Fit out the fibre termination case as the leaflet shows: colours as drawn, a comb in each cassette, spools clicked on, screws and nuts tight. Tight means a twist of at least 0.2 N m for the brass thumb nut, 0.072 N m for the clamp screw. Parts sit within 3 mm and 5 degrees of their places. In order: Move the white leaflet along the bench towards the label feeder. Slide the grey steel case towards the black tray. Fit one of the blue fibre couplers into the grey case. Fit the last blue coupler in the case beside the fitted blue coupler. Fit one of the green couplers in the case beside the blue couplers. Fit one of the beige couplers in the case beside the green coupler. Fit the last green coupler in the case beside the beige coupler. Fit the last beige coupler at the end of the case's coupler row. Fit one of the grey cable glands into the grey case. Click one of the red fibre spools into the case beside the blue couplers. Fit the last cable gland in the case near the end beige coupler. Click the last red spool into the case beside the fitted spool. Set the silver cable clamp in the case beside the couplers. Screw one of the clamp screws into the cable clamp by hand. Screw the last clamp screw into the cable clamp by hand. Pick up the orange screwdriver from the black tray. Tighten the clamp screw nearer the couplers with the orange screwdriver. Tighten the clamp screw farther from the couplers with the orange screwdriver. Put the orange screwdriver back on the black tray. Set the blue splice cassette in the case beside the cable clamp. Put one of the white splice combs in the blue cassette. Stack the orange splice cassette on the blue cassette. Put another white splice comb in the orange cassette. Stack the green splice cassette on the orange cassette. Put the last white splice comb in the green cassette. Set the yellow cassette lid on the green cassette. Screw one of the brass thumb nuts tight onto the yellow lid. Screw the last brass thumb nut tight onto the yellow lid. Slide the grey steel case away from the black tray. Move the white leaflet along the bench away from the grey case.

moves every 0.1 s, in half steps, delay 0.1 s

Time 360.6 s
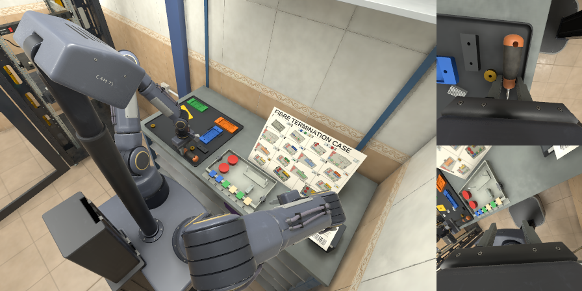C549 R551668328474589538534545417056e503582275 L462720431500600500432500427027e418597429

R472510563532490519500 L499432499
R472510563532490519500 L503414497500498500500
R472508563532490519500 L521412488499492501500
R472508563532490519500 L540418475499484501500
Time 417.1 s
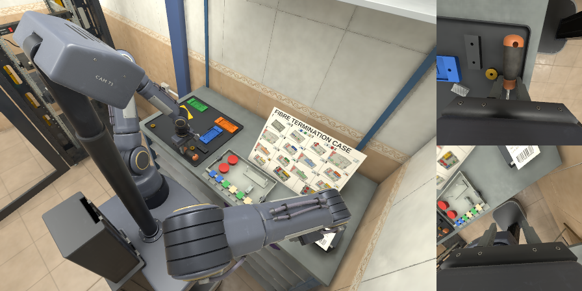C549 R558664311492599514531516406056e494580277 L462717431501600499432500427026e415596428

R516488454479506487500
R509492472487504493500
R503496489494502497500
hold
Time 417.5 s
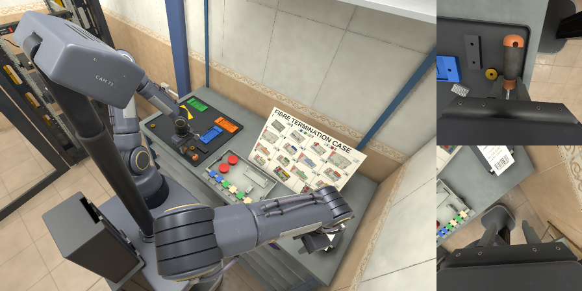C549 R561662302500600501528501404056e490580277 L462717431501600499432500427026e415596428

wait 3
L499500499
L499504499
L499508499501500501500
L500508500
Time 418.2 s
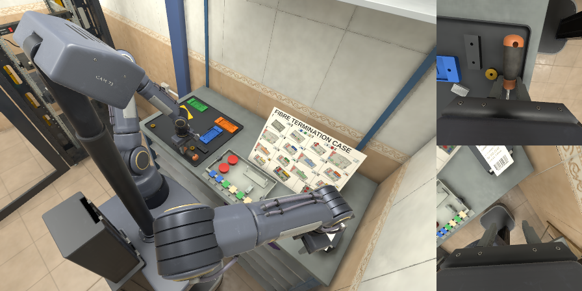C549 R561662302500600500528500404056e490580277 L462718431501600499432500427026e415596428

L499508499
L497508500
L499508499
L499508499
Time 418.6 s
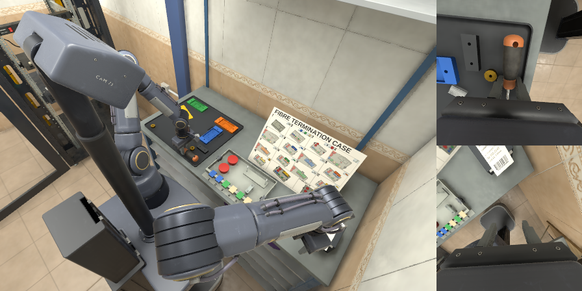C549 R561662302500600501528500404056e490580277 L462720431500600500432500427026e417597430

L499498499
hold
hold
hold
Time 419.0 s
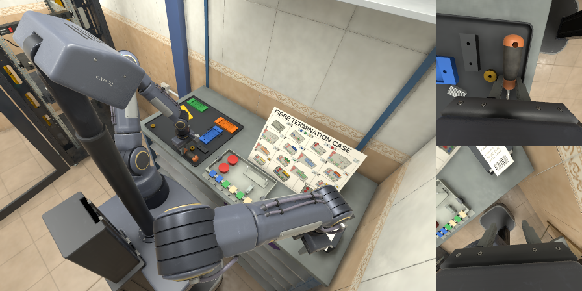C549 R561662302500600500528500404056e490580277 L462720431500600500432500427026e417597430

hold
hold
L500500500500500500510
L500500500500500500504
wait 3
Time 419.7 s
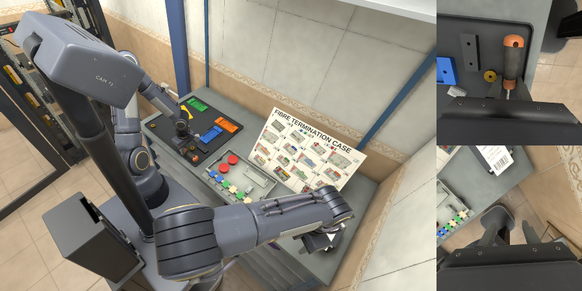C549 R561662302500600501528500404056e490580277 L462720432500600500432500427032e417598430

hold
hold
L497480497
L497460497
L499442499
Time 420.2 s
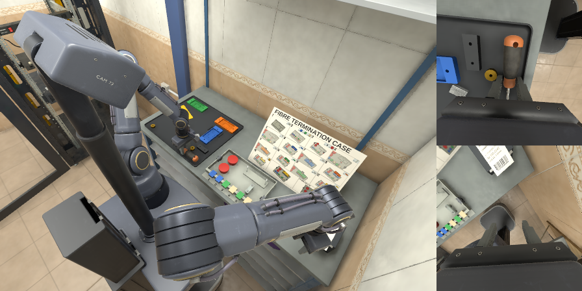C549 R561662302500600500528500404056e490580277 L462717432500600500432500427030e417597429

L500430497
L500434497
L499446499500496500485
L500468500500468500500
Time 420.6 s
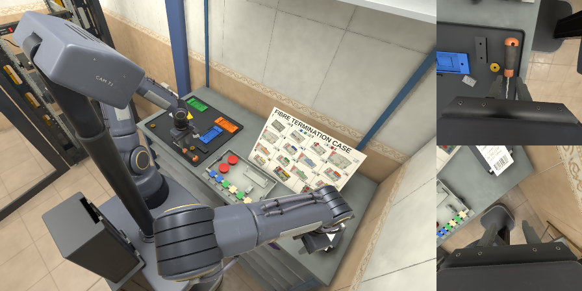C549 R561662302500600500528500404056e490580277 L462704431500600500432500426030e410590419

L499490501500438500500
L500500500500426500500
L499500499500424500500
L499498499500424500500
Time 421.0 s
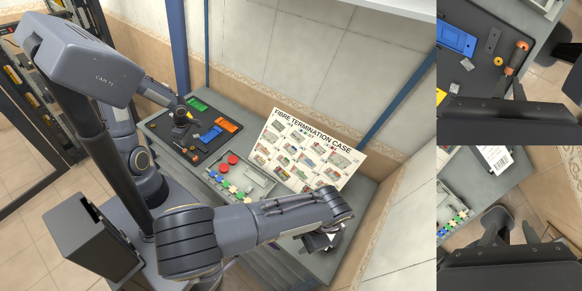C549 R561662302500600500528500404056e490580277 L462701431500600500471500404015e409588415

L501498501501426501500
L518500513501444501500
L539500526500462500500
L555500539501468499500
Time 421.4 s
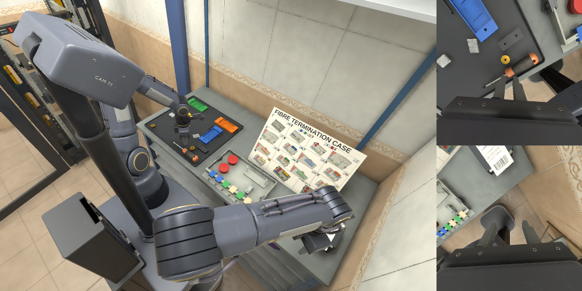C549 R561662302500600501528500404056e490580277 L464701433500600500515500401015e412587415

L566500545501466499500
L567500546500464500500
L570498549500462500500e548530540
L569498548501464499500
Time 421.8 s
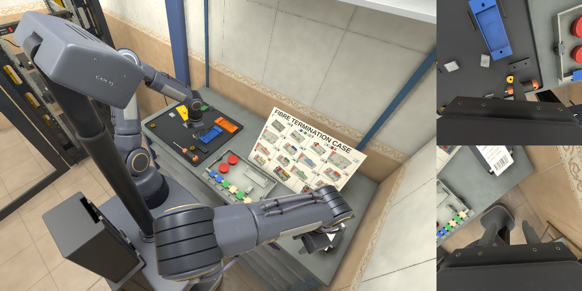C549 R561662302500600501528500404056e490580277 L479701443500600500543500410015e421592423

L569498548501464499500
L567502546501464499500
L562508543501466499500
L548520532501476499500
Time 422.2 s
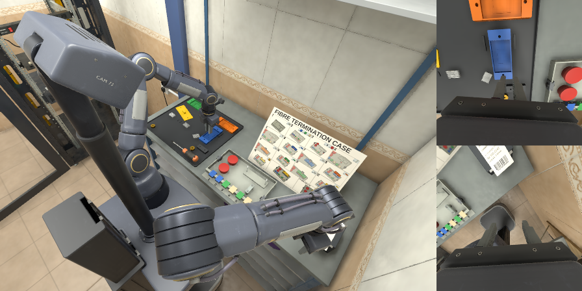C549 R561662302500600501528500404056e490580277 L494702454500600500566500425015e432598430

L528534520500484500500
L513540510
L504538504501496499500
L500522500
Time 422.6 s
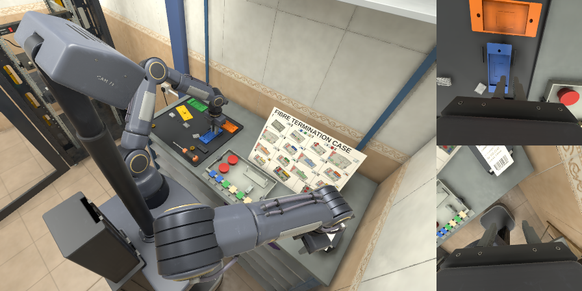C549 R561662302500600501528500404056e490580277 L500708458500600500574500432015e441605434

hold
hold
hold
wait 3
L497516500
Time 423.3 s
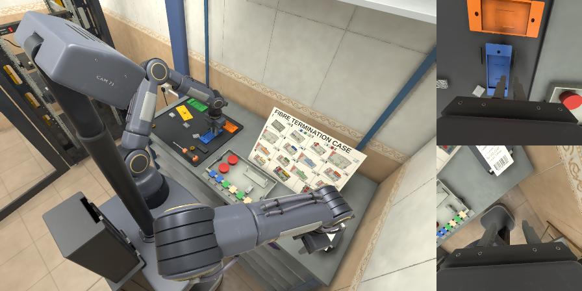C549 R561662302500600501528500404056e490580277 L500711458500600501574500433015e442606435

L497532503499502501500
L499536501
L499530501500500500485
L499516499
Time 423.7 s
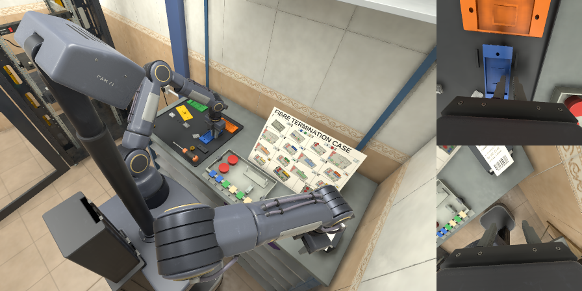C549 R561662302500600501528500404056e490580277 L500718459500600500574500432015e444609437

hold
hold
hold
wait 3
L499476499
